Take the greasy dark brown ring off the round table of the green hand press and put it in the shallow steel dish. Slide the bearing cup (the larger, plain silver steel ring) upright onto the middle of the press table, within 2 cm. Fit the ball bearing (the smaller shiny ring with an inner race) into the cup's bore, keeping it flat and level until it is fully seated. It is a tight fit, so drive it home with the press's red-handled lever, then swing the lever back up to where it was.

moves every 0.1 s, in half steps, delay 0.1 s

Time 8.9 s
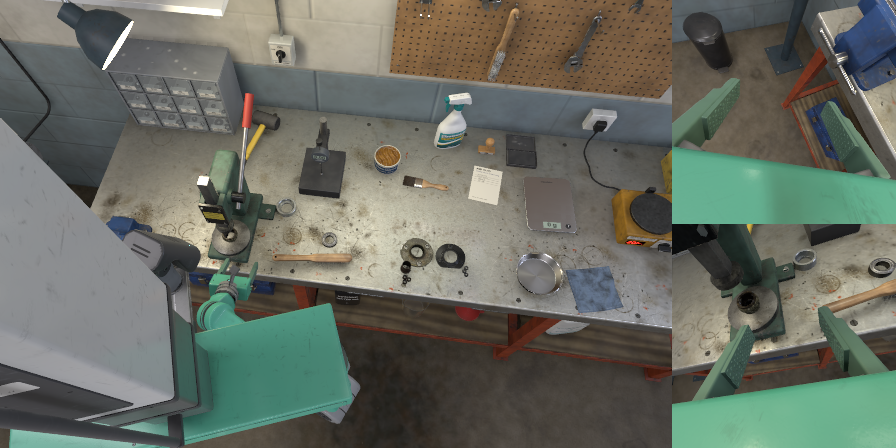C564 R428854388510553584599500488080e496854289 L318862348444567549566500575104e391844233

R491508509
R482516518
R468526531
R456534543
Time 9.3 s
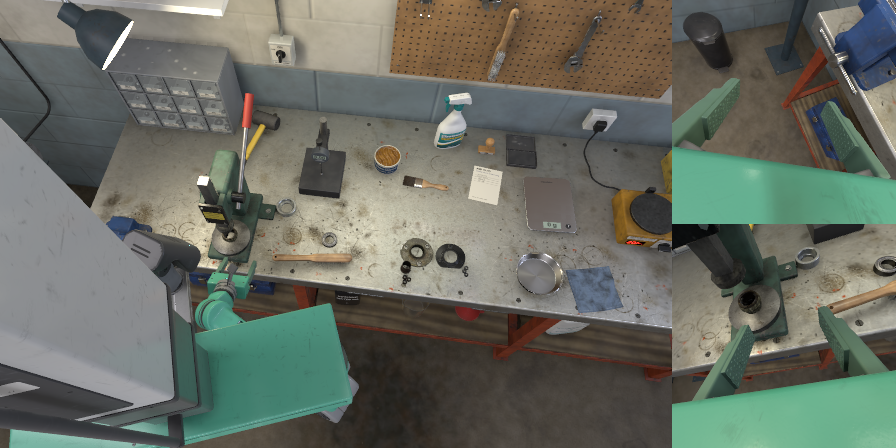C564 R426856390511553584599500488080e495855290 L318862348444567549566500575104e391844233

R446542553
R439546558
R444544554
R452538548
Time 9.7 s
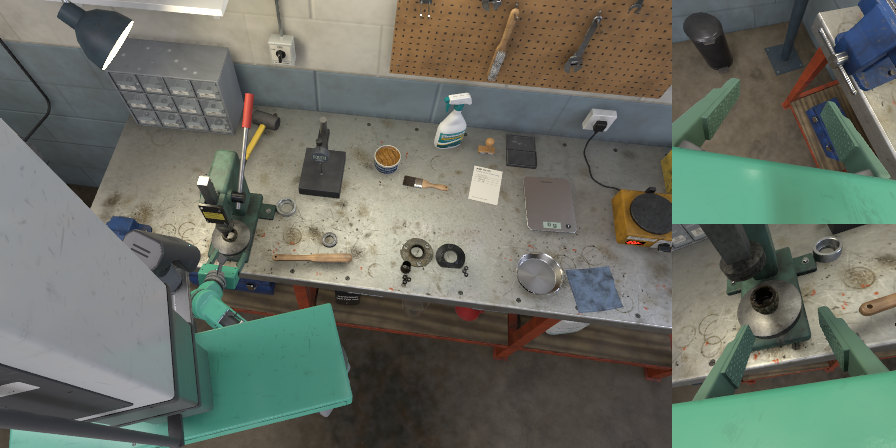C564 R414865402511553584599500487080e485854296 L318862348444567549566500575104e391844233

R465528534
R477518522
R487510511
hold
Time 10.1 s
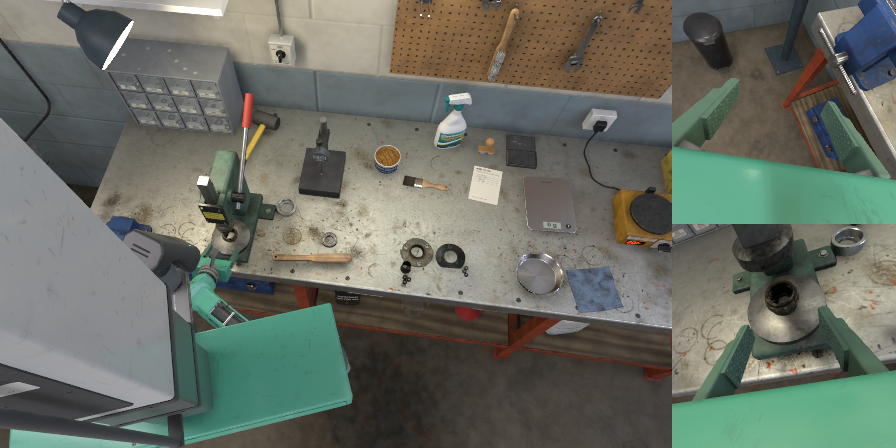C564 R408870408511553584599500487080e477853301 L318862348444567549566500575104e391844233

hold
hold
R502508513
R504516527
R509520542
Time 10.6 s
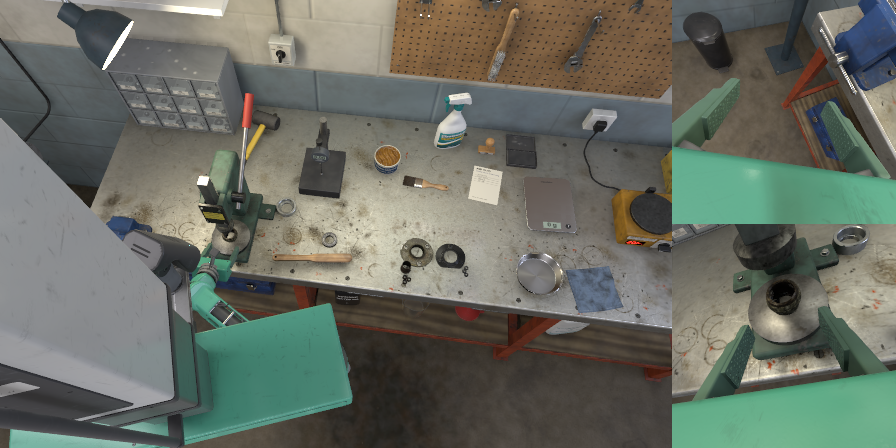C564 R408871409510553584599500488080e477853302 L318862348444567549566500575104e391844233

R511520550
R510518553
R506512550
R505508542
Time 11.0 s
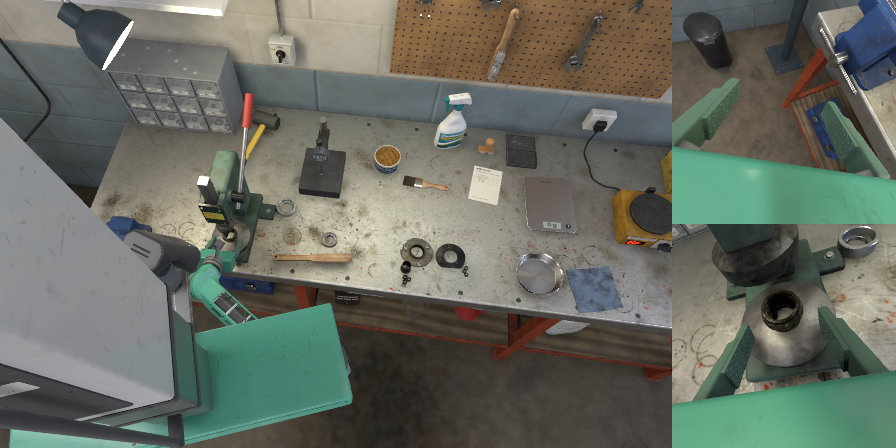C564 R409875419511553584599500487080e475852305 L318862348444567549566500575104e391844233

R504506531
R502504517
R501502506
R500500500500500500460
